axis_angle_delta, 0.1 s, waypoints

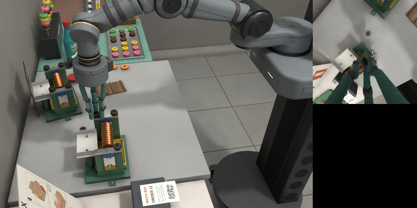R 720 69 143, 3 1 -100, 7 -100 0, 23. Base. Camera 649 866 821, -12 -76 -64, -99 16 0

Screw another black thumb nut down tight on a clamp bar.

position: 0.0 0.0 0.1; rotation: 0.00 0.00 1.00 3.0; gripper: 2.8
base: 0.0 0.1 0.0
